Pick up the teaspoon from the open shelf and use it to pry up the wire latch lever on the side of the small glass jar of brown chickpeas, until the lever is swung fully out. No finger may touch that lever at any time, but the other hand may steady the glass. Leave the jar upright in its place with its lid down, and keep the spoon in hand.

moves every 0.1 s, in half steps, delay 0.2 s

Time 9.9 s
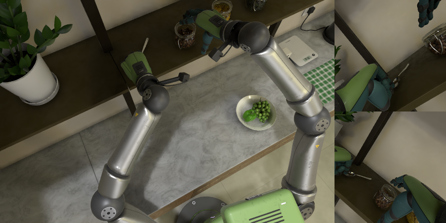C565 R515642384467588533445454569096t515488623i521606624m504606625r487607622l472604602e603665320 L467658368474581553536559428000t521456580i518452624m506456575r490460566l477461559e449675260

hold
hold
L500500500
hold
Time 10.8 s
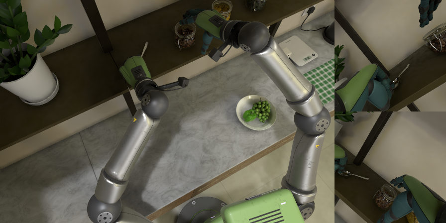C565 R515642384467588533445454569096t515488623i521606624m504606625r487607622l472604602e603665320 L467657365474581553536559428000t521456580i518453624m506456575r490460566l477461559e448675259

L530480559489500495500
L539492580485500494500
L539500580485500494500
L532498566487500494500
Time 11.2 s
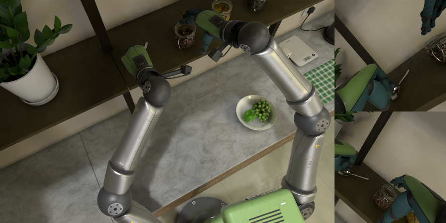C565 R515642384467588533445454569096t515488623i521606624m504606625r487607622l472604602e603665320 L471652374477585547538552424000t521456580i518453624m506456575r490460566l477461559e464671272

L522510546491498495500
L513530527497498497500
L489534516
L465522512
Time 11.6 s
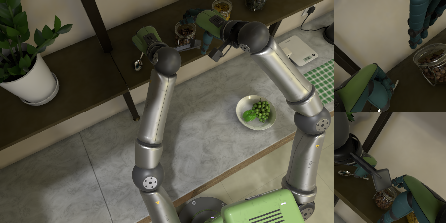C565 R516642384467588533445454569096t515488623i521606624m504606625r487607622l472604602e603665320 L478654387480590539540544420000t521456580i518453624m506456575r490460566l477461559e479673282

L451508510
L448502507
L446500500e487500494
L445500494500500500500
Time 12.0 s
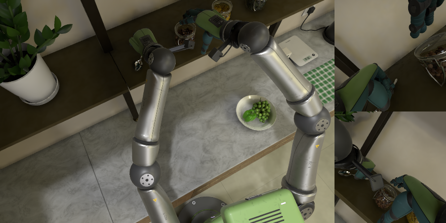C565 R515642384467588533445454569096t515488623i521606624m504606625r487607622l472604602e603665320 L472658389480590539541544420000t521456580i518453624m506456575r490460566l477461559e476675283

L448500486
L451500481
L454500474i499499500
L458500467
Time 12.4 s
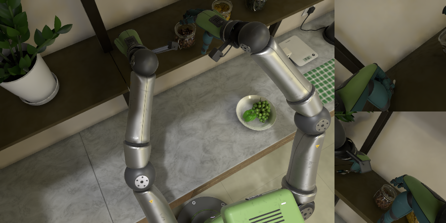C565 R515642384467588533445454569096t515488623i521606624m504606625r487607622l472604602e603665320 L459658387480590539540544420000t521456580i518453624m506456575r490460566l477461559e469676280

L463500462
L469500457
L474500453i499497501
L480500448
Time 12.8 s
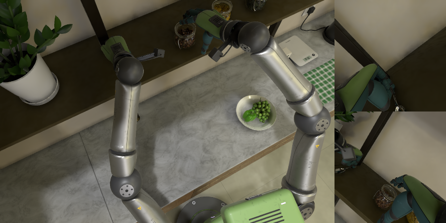C565 R515642384467588533445454569096t515488623i521606624m504606625r487607622l472604602e603665320 L450658380480590539541544420000t521456580i517454624m506456575r490460566l477461559e458677273

L488500448i499497501e462498453
L495498446
L503498447
L509500448i500501500
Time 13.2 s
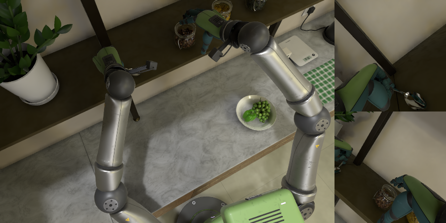C565 R515642384467588533445454569096t515488623i521606624m504606625r487607622l472604602e603665320 L447658369480590539541544420000t521456580i517451625m506456575r490460566l477461559e448677262

L513500458
L511500470
L506500485i500501500
L504500495
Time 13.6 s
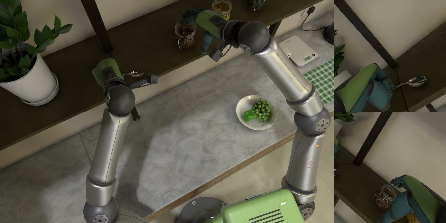C565 R515642384467588533445454569096t515488623i521606624m504606625r487607622l472604602e603665320 L449658358480590539540544420000t521456580i517451625m506456575r490460566l477461559e443677256

hold
hold
hold
L499494502
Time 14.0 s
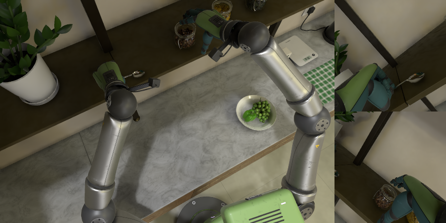C565 R515642384467588533445454569096t515488623i521606624m504606625r487607622l472604602e603665320 L449658357480590539541544420000t521456580i517453624m506456575r490460566l477461559e443677256

L499486502
L508476500
L521472500
L549482496e525478501
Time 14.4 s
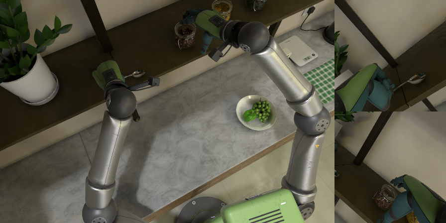C565 R515642384467588533445454569096t515488623i521606624m504606625r487607622l472604602e603665320 L449657357481590539541543420000t521456580i517453624m506456575r490460566l477461559e444677256

L570494490
L579500488
L572504490
L552516493
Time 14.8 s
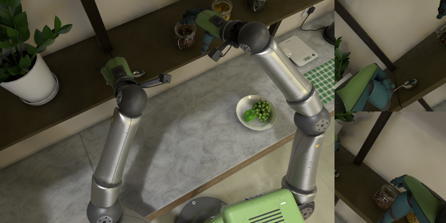C565 R515642384467588533445454569096t515488623i521606624m504606625r487607622l472604602e603665320 L461653356480590539540544420000t521456580i517453624m506456575r490460566l477461559e450672257

L528526498
L507524512
L495516530
L493508538e513500519
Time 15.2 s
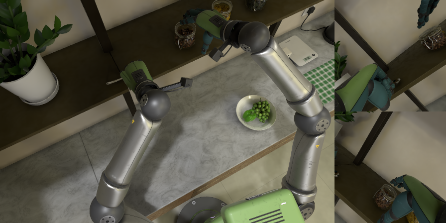C565 R515642384467588533445454569096t515488623i521606624m504606625r487607622l472604602e603665320 L471656355480590539540544420000t521456580i517453624m506456575r490460566l477461559e451672257

L491502537
L492498527
L492500519
L497494510
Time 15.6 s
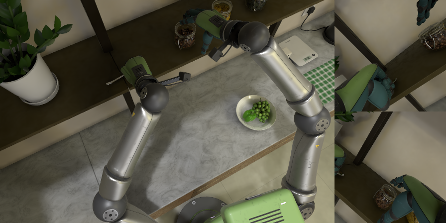C565 R515642384467588533445454569096t515488623i521606624m504606625r487607622l472604602e603665320 L469658363481590539541543419000t521456580i517453624m506456575r490460566l477461559e453672262

L498486501
L493478496
L483474495
L460482494
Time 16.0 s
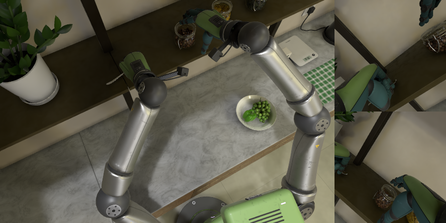C565 R515642384467588533445454569096t515488623i521606624m504606625r487607622l472604602e603665320 L468656364481590539540543419000t521456580i517453624m506456575r490460566l477461559e455672263

L440494492
L427500493
L429500493e475510484
L443500494
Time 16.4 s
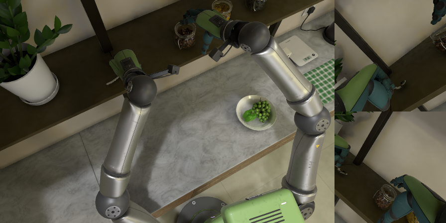C565 R515642384467588533445454569096t515488623i521606624m504606625r487607622l472604602e603665320 L460653363481590539541543420000t521456580i517453624m506456575r490460566l477461559e453673262

L454500494
L468502497
L482500499
hold
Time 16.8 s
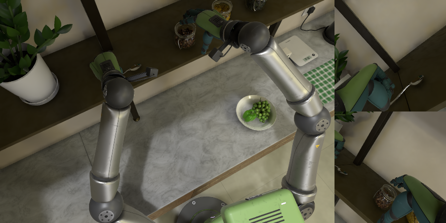C565 R515642384467588533445453569096t515488623i521606624m504606625r487607622l472604602e603665320 L447653362481590539541543420000t521456580i517453624m506456575r490460566l477461559e449675260

hold
hold
L500508500
L501516496
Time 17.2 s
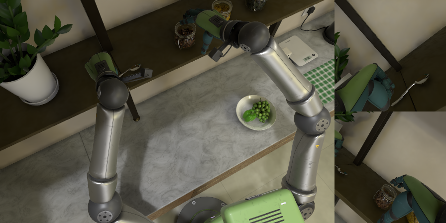C565 R515642384467588533445454569096t515488623i521606624m504606625r487607622l472604602e603665320 L445653361480590539541544420000t521456580i517453624m506456575r490460566l477461559e448675260

L505524491
L509526484
L516516475
L520506466
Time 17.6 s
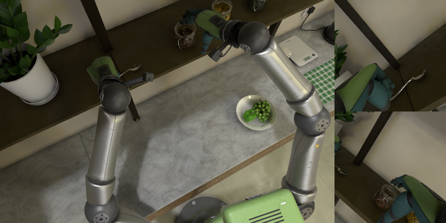C565 R515642384467588533445454569096t515488623i521606624m504606625r487607622l472604602e603665320 L446658359480590539541544420000t521456580i517453624m506456575r490460566l477461559e444678257

L525500464e492494472
L527500466
L528500471
L530500476
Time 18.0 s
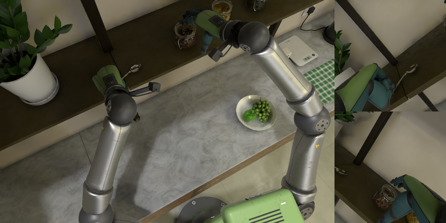C565 R515642384467588533445454569096t515488623i521606624m504606625r487607622l472604602e603665320 L451658352480590539541544420000t521456580i517453624m506456575r490460566l477461559e441677252

L527500481
L517500486
hold
L502500499
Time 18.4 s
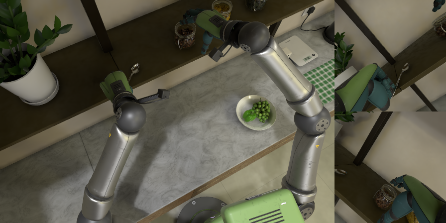C565 R515642384467588533445454569096t515488623i521606624m504606625r487607622l472604602e603665320 L456658348480590539540544420000t521456580i517453624m506456575r490460566l477461559e441676250

hold
hold
L496500493
L493500483
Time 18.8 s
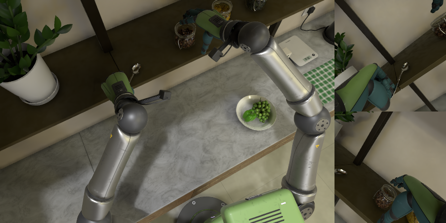C565 R515642384467588533445454569096t515488623i521606624m504606625r487607622l472604602e603665320 L457658347481590539541543420000t521456580i517453624m506456575r490460566l477461559e441676250

L489500474
L490504470
L500510479
L513514491
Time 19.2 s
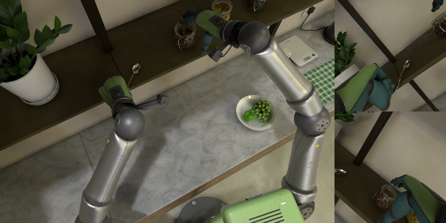C565 R515642384467588533445454569096t515488623i521606624m504606625r487607622l472604602e603665320 L455659342481590539541544420000t521456580i517453624m506456575r490460566l477461559e438678246

L517512499
L515504498e505492497
L507494498
L498484499i500498501
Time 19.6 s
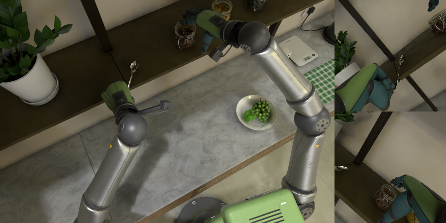C565 R515642384467588533445454569096t515488623i521606624m504606625r487607622l472604602e603665320 L457661341481590539541544420000t521456580i517453624m506456575r490460566l477461559e438678245

L496472501
L498460499502498501500i500499500
L508464494505486506500
L516476490507474511500
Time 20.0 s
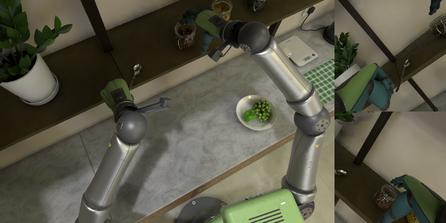C565 R515642384467588533445454569096t515488623i521606624m504606625r487607622l472604602e603665320 L457656341481590539541543420000t521456580i517452625m506456575r490460566l477461559e440676245

L521484492509468511500
L521488492509468511500e535468500
L521490492509468513500
L522490490509466513500
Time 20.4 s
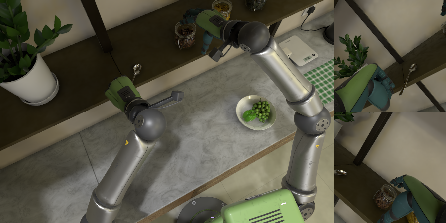C565 R515642384467588533445454569096t515488623i521606624m504606625r487607622l472604602e603665320 L461650339465585538553552433000t521456580i517452624m506456575r490460566l477461559e448669246

L523492492509466511500
L521492492509468511500
L521492492509468513500
L521492494509468513500
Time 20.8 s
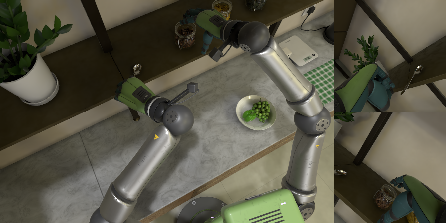C565 R515642384467588533445454569096t515488623i521606624m504606625r487607622l472604602e603665320 L464648337450580534562560450000t521456580i517452624m506456575r490460566l477461559e454664248

L521492494509466511500
L519492493509468511500e553480518
L517492493507472511500e550482513
L514492494506476508500e548482508
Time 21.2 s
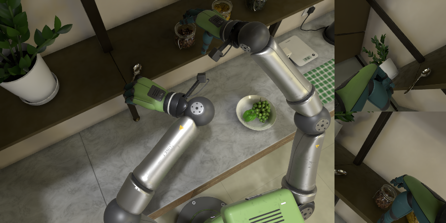C565 R515642384467588533445454569096t515488623i521606624m504606625r487607622l472604602e603665320 L469646335434571524566570473000t521456580i517452624m506456575r490460566l477461559e468659253

L509496497505484506500e537486501
L505498497503490505500e526490497
Le513494498
hold
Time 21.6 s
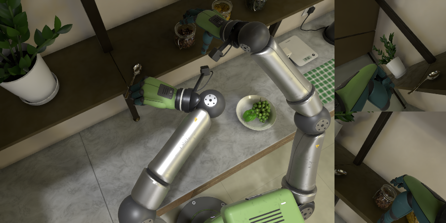C565 R515642384467588533445454569096t515488623i521606624m504606625r487607622l472604602e603665320 L471645333428567517565574485000t521456580i517452624m506456575r490460566l477461559e476656254

hold
L502500501500500500500t500499502i500497501
Lt499500515i499483504m499499511
Lt497517536i501463504m499490531l501500500
Lt494545540i503455500m499461546
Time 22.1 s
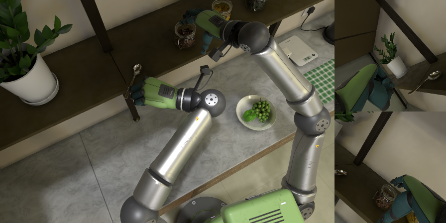C565 R515642384467588533445454569096t515488623i521606624m504606625r487607622l472604602e603665320 L471645333428567516565574485000t521456582i517450625m506456575r490460566l477461559e476655254

Lt495551525i505466497m501441536
Lt497538507i506478496m501457518l501500500
Lt499518498i504489497m501477501
Lm501490499
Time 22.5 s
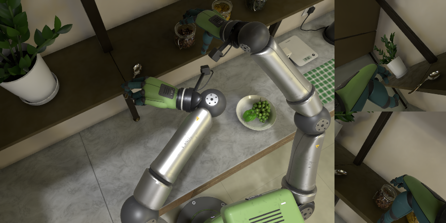C565 R515642384467588533445454569096t515488623i521606624m504606625r487607622l472604602e603665320 L471645333428567517565574485066t516494625i520405627m505421623r490460566l478461559e476655254

Lt500503499
Lt500493501i500506501m500504500
L500502500501500502500t500487501i500512501m500512500
L500506500502500507500t500484501i500515501m500512500
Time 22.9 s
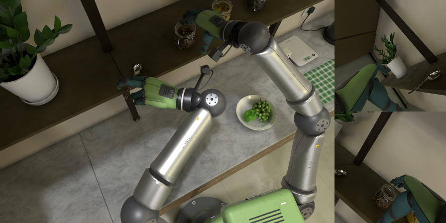C565 R515642384467588533445454569096t515488623i521606624m504606625r487607622l472604602e603665320 L471645334428567517565574485096t515511623i524395624m507395625r490460566l479461559e476655254

L500510500502500513500t500487500i500512500m500512500
L502514501504500520500t500487500i500512500m500512500
L502516499505500525500t500486500i500512500m500512500
L502518499505500525500t500487500i500512500m500512500
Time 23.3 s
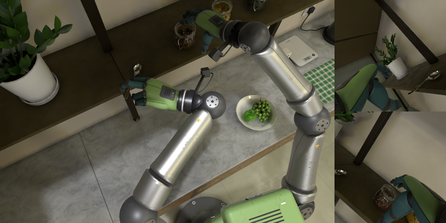C565 R515642384467588533445454569096t515488623i521606624m504606625r487607622l472604602e603665320 L471646334424563517561578486070t515495624i524411625m506409625r490460566l479461559e476656253

L502520501505500525500t500490500i500512500m500512500
L502520501505500525500t500491500i500511500m500512500e504496493
L502520501507500525500t500498500i500502500m500502500e509494490
L502518499507500525500t501485497i499508499m500507498r500500497l500500498e511494493
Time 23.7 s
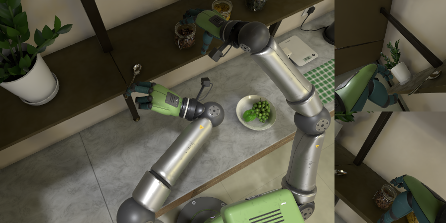C565 R515642384467588533445454569096t515488623i521606624m504606625r487607622l472604602e603665320 L471649334413544520543590490036t515478624i524428625m506427625r490460566l479461559e474655251

L501520498505500525500t500499500i500502500m500503500r500500499l500500501e512494493
L500520500505500525500t500495499i500505499m500504499l501500500e516492494
L502518501505500525500t501485495i499509497m499509497r500499498l500500498e522492496
L502518501505500525500t500499500i500501500m500501500r500500501l501500500e528492498
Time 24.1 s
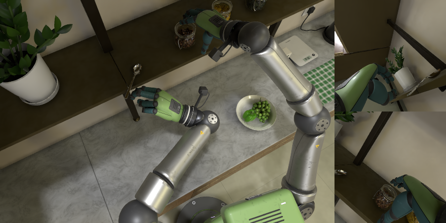C565 R515642384467588533445454569096t515488623i521606624m504606625r487607622l472604602e603665320 L471653333406525522525597494022t515470623i523434625m506433625r490460565l479461559e477654250

L500520500507500525500t499507502i501496501m500497502l500500501e534490500
L500522500507500525500e541490502
L498526506504498522500m500498501e541494508
L495528509504498516500e539498516
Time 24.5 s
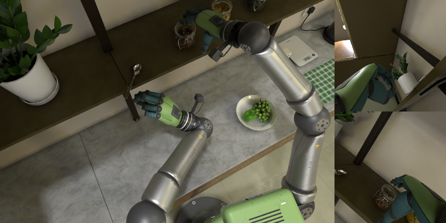C565 R515642384467588533445454569096t515488623i521606624m504606625r487607622l472604602e603665320 L471657333403505523505600499020t515470624i524435625m506434625r490460566l479461559e484652249

L495524511502500509500e527500514
L497516510e514502510
hold
L499502502
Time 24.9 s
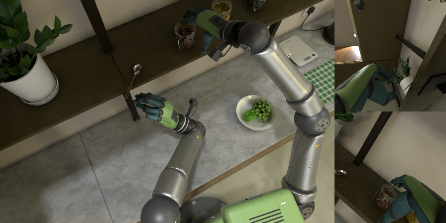C565 R515642384467588533445454569096t515488623i521606624m504606625r487607622l472604602e603665320 L470661335403495522495600501025t514473624i524433625m506433625r490460566l479461559e491652252

hold
hold
L499500504500502500500
L495502509500506500500e480504504
L492502519500512500500e460510507
